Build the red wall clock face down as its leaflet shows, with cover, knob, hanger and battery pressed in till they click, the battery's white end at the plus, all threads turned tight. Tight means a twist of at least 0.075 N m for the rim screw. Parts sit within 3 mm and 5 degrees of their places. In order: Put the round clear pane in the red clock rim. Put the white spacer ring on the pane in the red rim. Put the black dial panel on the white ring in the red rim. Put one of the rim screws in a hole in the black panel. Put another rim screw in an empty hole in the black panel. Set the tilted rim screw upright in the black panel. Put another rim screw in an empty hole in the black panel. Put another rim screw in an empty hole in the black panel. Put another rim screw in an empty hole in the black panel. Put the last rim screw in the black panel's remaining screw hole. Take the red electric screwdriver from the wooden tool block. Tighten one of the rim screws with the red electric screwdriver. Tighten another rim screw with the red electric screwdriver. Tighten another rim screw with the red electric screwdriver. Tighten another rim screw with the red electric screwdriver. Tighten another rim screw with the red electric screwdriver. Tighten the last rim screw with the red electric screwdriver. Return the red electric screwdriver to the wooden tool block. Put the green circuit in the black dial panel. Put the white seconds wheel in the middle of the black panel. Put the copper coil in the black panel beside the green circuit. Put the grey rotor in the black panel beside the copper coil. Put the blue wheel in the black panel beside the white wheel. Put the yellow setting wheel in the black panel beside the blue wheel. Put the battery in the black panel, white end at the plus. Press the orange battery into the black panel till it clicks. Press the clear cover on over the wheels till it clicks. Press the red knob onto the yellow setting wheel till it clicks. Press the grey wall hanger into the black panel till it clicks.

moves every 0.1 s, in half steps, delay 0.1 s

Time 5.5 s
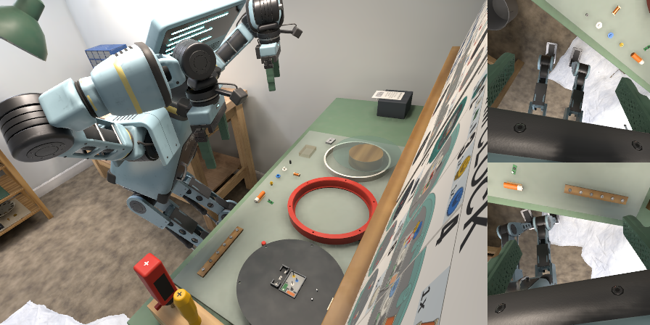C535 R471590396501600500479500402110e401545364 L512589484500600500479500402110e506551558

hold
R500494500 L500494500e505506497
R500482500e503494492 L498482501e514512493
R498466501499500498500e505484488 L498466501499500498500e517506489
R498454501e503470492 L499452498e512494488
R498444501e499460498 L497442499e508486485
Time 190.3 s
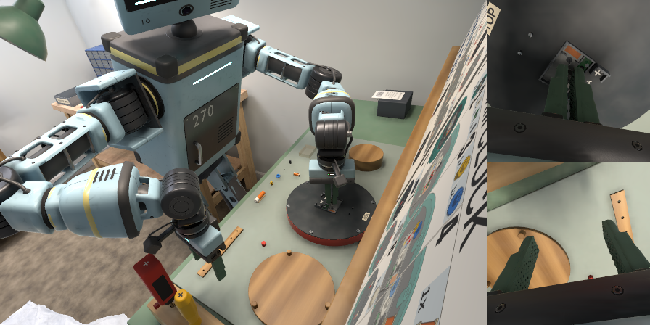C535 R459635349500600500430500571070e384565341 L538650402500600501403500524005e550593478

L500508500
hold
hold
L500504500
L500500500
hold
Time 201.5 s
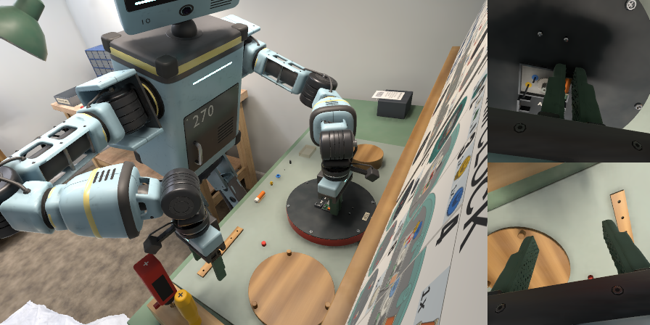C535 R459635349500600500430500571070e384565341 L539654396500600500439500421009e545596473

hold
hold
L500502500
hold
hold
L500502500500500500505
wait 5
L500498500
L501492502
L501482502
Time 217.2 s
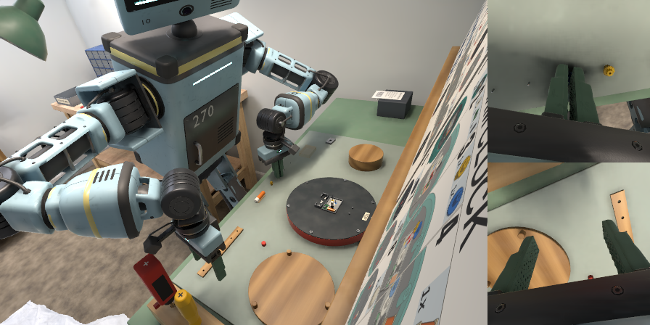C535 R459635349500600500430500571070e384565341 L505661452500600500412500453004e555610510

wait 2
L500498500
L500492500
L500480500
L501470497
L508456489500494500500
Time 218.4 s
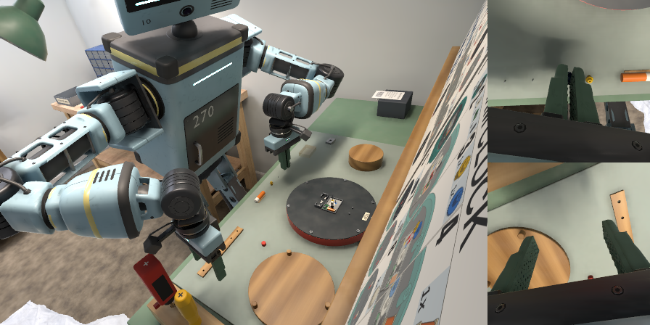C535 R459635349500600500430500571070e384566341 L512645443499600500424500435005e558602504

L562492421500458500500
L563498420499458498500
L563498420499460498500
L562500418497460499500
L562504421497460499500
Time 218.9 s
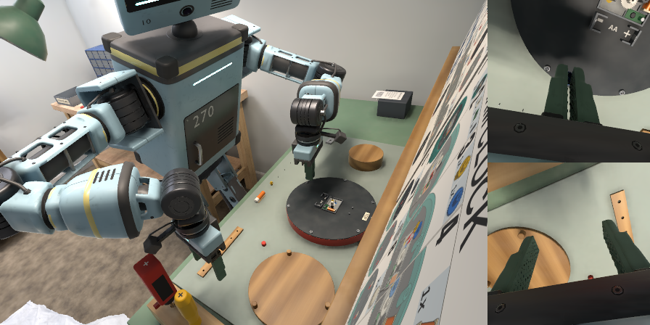C535 R459635349500600500430500571070e384565341 L529644421499600501453500411005e557596493

L558510427499462498500
L547516441499470498500e482490460
L534518456497478499500
L519516475497488499500
L507512492
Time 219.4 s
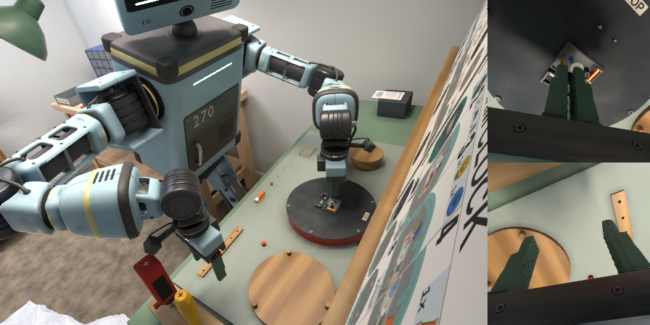C535 R459635348500600500430500571070e384565341 L542647406499600500480500402005e553594482

L502506499
hold
hold
L500506500
L502510499
L502510499
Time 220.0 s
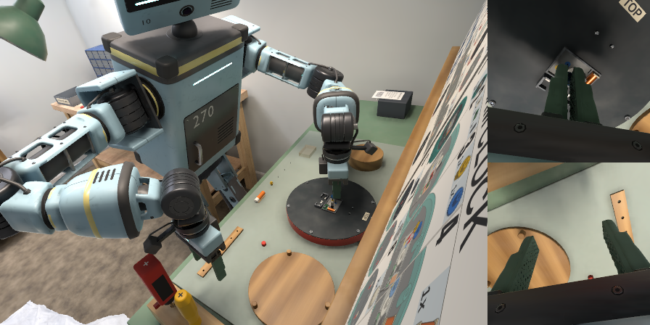C535 R459635349500600500430500571070e384565341 L542648405500600500481500402005e552595481

L503508501
L503508501
hold
L502502499
L502502499
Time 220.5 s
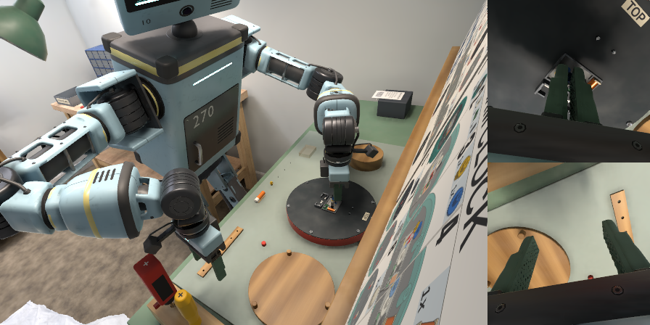C535 R459635349500600500430500571070e384565341 L543651405500600500481500402005e552596482

L502504499
hold
L500504500
L500504500
hold
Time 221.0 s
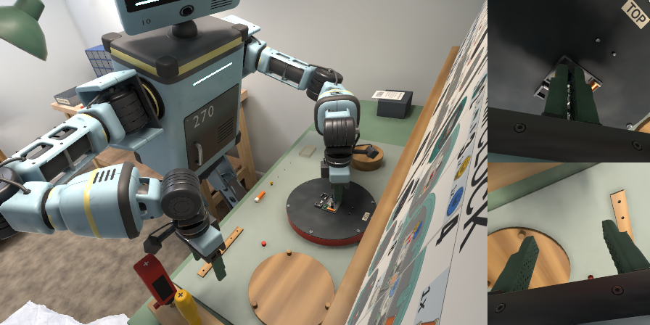C535 R459635349500600500430500571070e384565341 L543651405500600500480500402005e552596482

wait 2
L499502498
L500504500
L498508501
L500508500
L500506500
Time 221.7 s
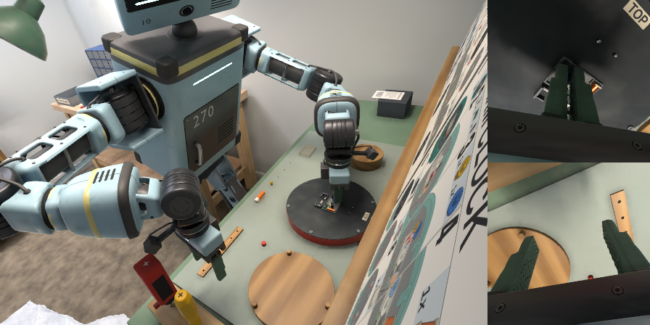C535 R459635349500600500430500571070e384565341 L543653405500600500480500402005e551597482

L500504500500498500510
L500502500500498500505
hold
hold
hold
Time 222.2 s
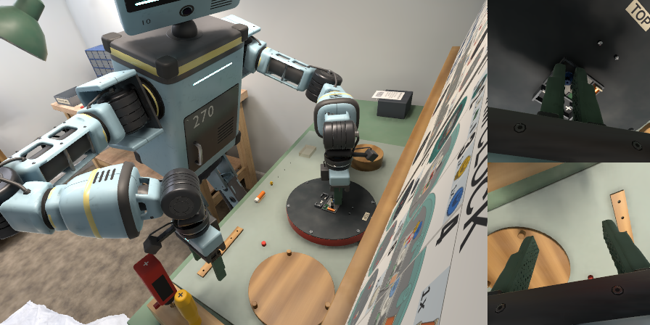C535 R459635349500600500430500571070e384565341 L543654405500600500481500402010e551597482

hold
L500496500
L500490500
L498482501500502500500
L496476502500504500500
L487472511500516500500
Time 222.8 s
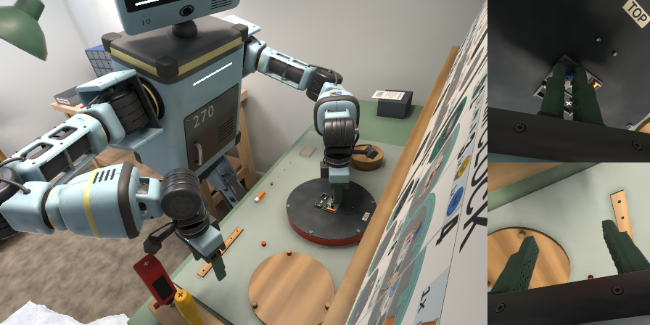C535 R459635349500600500430500571070e384565341 L543650405500600500480499402010e552596482

L476476523502530499500
L459486535502546499500
L447494546500562500507e516496528
L439500552500572500500
L436500556502574499500
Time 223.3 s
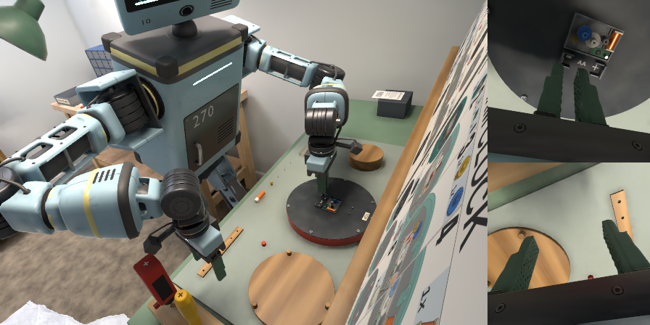C535 R459635348500600500430500571070e384565341 L533646413500600499443500418017e555595486

L436502556503574501500
L437500553503574501500
L436502556500576500500
L436502556500576500500e507494510
L438504555502574499500e506492504
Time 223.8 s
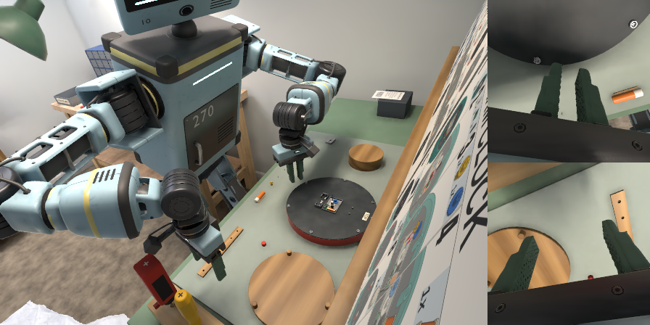C535 R459635348500600500430500571070e384565341 L515647428501600500403500475017e557596492

L439506552502574499500e502496499
L441516549500574500500e497504499
L446528544501570502500e494508496
L456536537503558501500
L468536527502544499500
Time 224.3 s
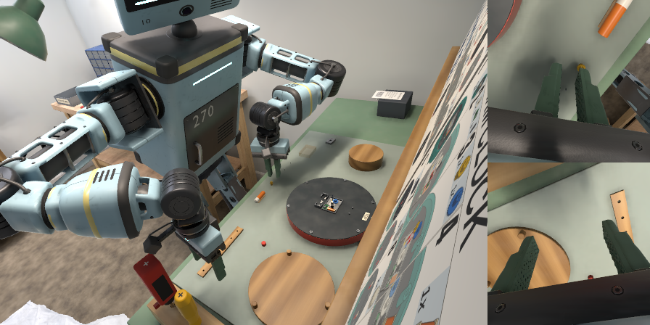C535 R459635349500600500430500571070e384565341 L499652442501600500411500545017e557596492

L483528515500524500500
L492518506500510500500
L499510503
hold
hold
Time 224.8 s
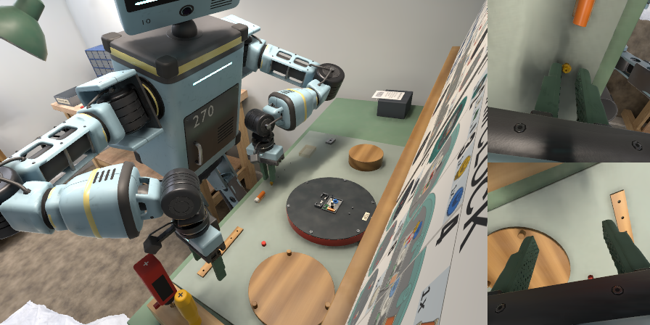C535 R459635349500600500430500571070e384565341 L496657444501600500417501556017e556598492

hold
L501504497
L500508496
L500514496499500503500
L501516497
L501516497
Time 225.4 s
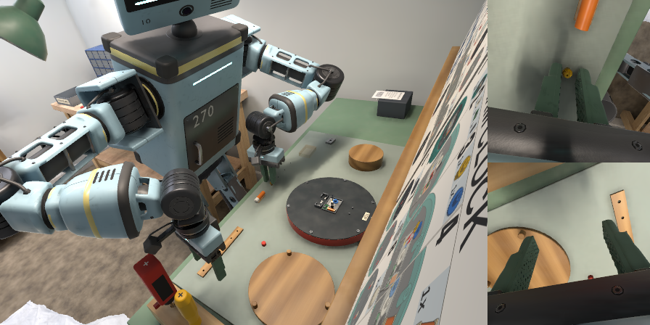C535 R459635348500600500430500571070e384565341 L496659444500600500417500555017e556599492

L499512498
hold
L500502500
L500500500500500500496
hold
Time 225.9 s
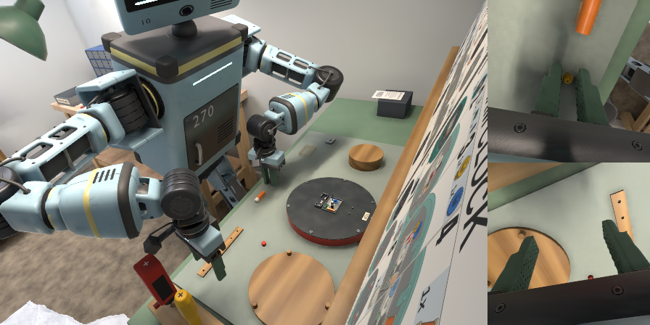C535 R459635349500600500430500571070e384565341 L496661443500600500417500555015e555600493

L500500500500500500497
hold
L500500500500500500497
hold
L500500500500500500497
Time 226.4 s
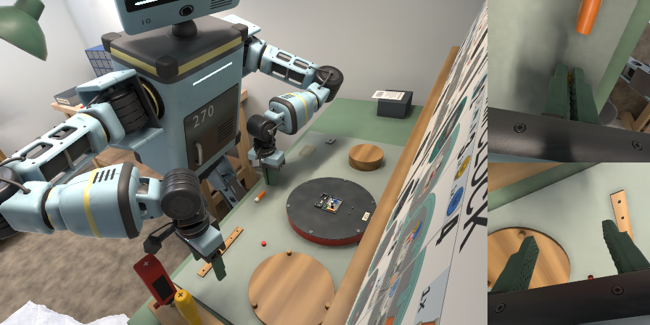C535 R459635349500600500430500571070e384565341 L496661443500600500417500555005e555600493

hold
hold
L500500500500500500506
hold
hold
hold
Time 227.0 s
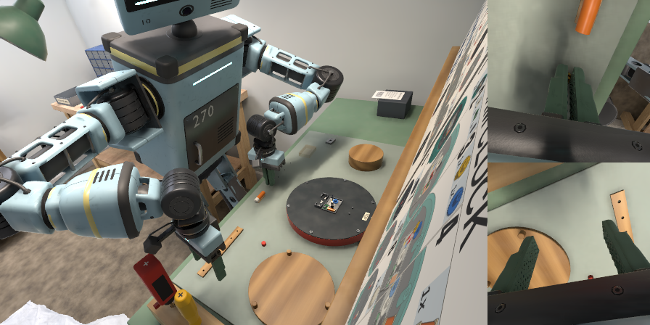C535 R459635349500600500430500571070e384565341 L496661443500600500417500555005e555600493

hold
L500496500
L500492500
L500482500
L502470499500502500500
L506460495500512500500
L514454488500524500500
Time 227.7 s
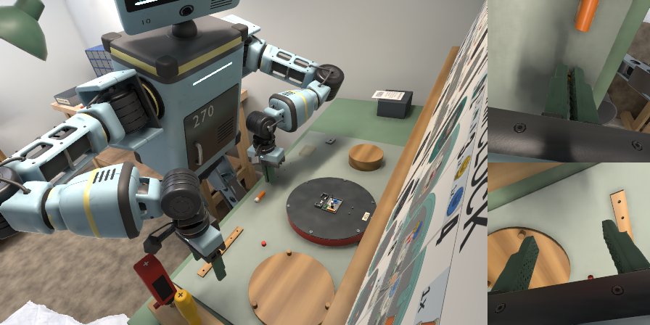C535 R459635349500600500430500571070e384565341 L496657443500600499417500556005e556598492

L526452481502540499500
L536456473502556499500
L543466465500566500500
L546476462500570500500
L550486458500570500500
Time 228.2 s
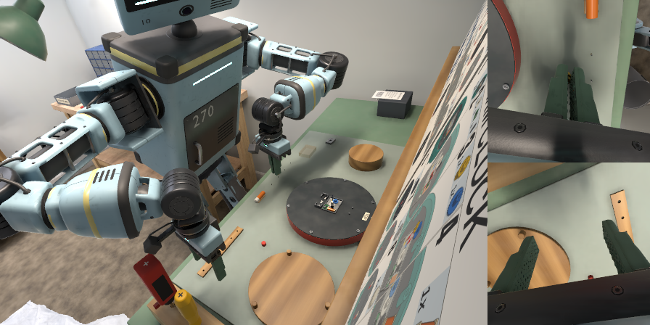C535 R459635348500600500430500571070e384565341 L504645437500600500447500585005e560587491

L554494456500572500500e507468496
L554498456499572498500e505472496
L554498456497572499500e501478493
L556498455500572500500
L556500455500572500500
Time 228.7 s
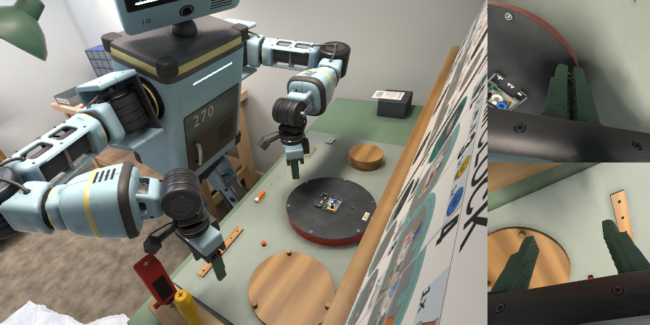C535 R459635348500600500430500571070e384565341 L518643426500600500510500599005e561579489

L556500455499572498500
L554498456497572499500
L553498458499570498500
L550498460499566498500
L540502467500552500500
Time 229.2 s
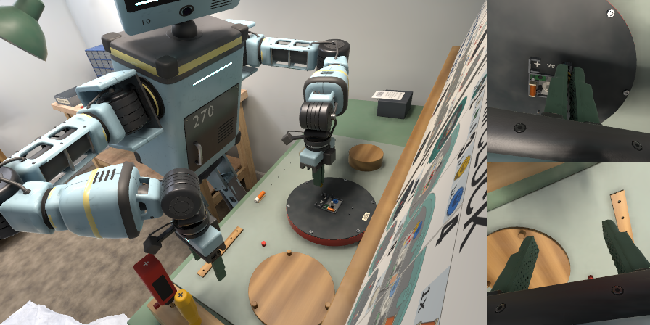C535 R459635349500600500430500571070e384565341 L535643413500600501574499568005e559577484

L529506477500538500500
L514510488499522498500
L505510496e498498496
L502506499500502500500e500496500
hold
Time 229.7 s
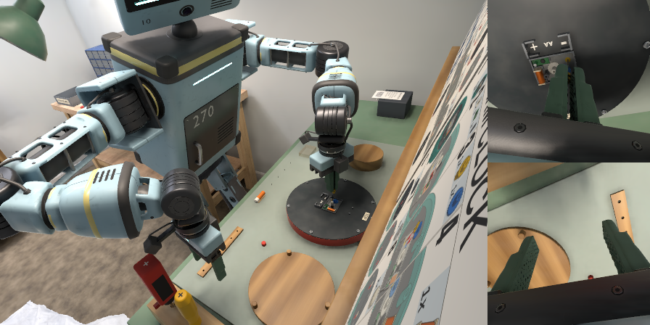C535 R459635349500600500430500571070e384565341 L540645409501600501588499548005e558577482

hold
hold
L498504501
L497508504
L495510504
L497508504
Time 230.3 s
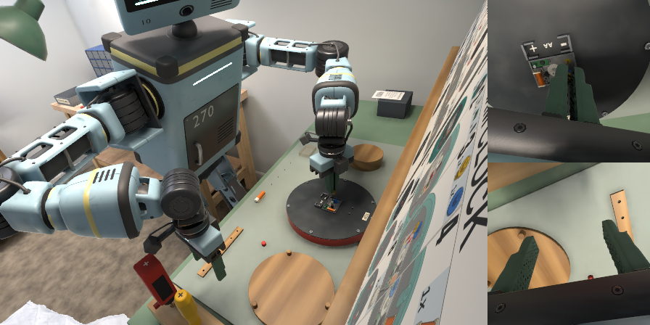C535 R459635349500600500430500571070e384565341 L540646409500600501588499548005e558577482

hold
L499504503
hold
L498504501
L500504500
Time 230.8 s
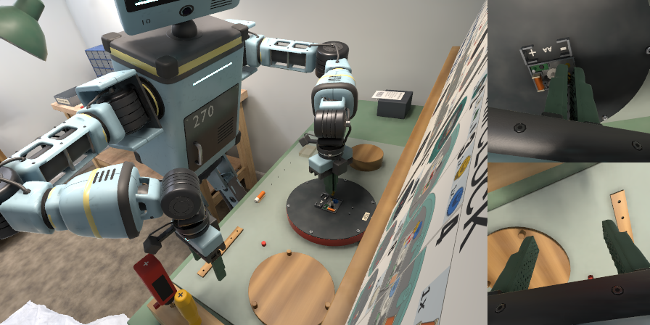C535 R459635349500600500430500571070e384565341 L539647410500600500588500548005e558578483

L500504500
hold
L500502500
hold
hold
L500502500
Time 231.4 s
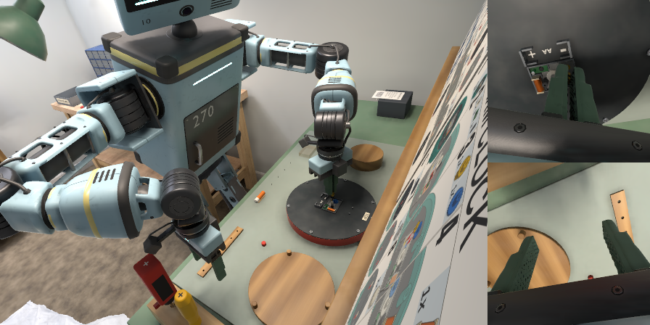C535 R459635349500600500430500571070e384565341 L539648410500600501588500548005e558578483

L500504500
L500508500
L500512500
L500514500
L500514500
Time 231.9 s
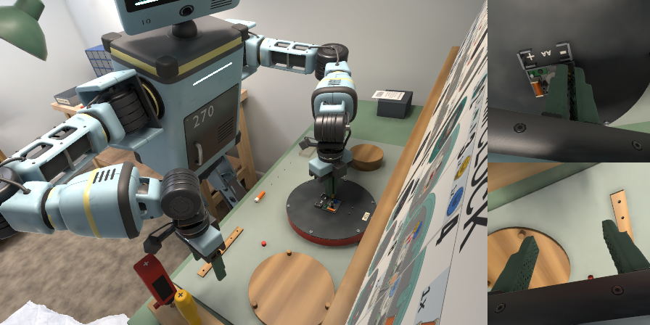C535 R459635349500600500430500571070e384565341 L539650410500600501588499548005e557579482

L500512500
L500510500
L500506500
L500504500500500500510
L500502500500500500505
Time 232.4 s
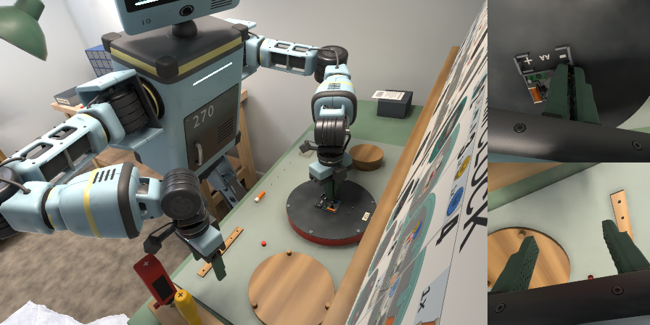C535 R459635349500600500430500571070e384565341 L539653410500600501588499548009e557581482

L500500500
hold
hold
hold
L500496500
L500490500
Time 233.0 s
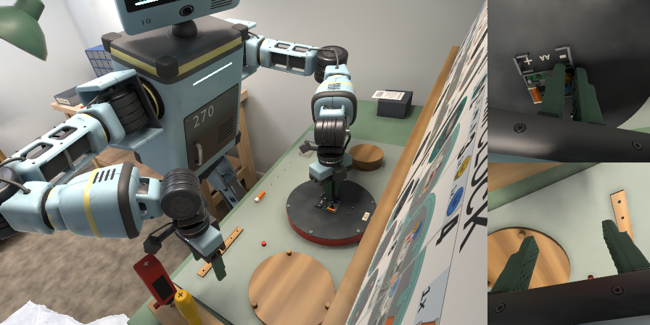C535 R459635349500600500430500571070e384565341 L539653410500600501588499548010e557581482

L500482500
L496476502500496500500
L485474505500484500500
L470478512500468500500
L452488519500450500500e503494505
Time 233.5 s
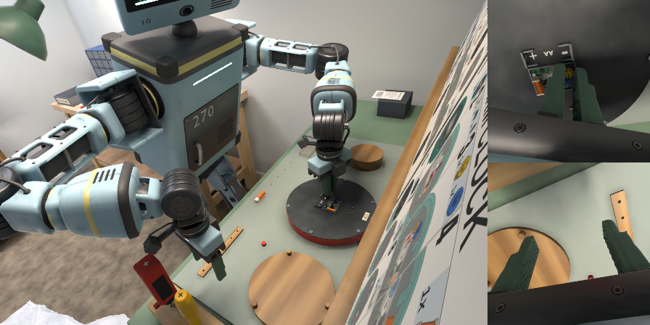C535 R459635349500600500430500571070e384565341 L538648410500600501585500552010e558579483

L437496522498436501515e501500502
L430500525498428501500
L427502529501424502500
L426500527501422502500
L425502528501422502500
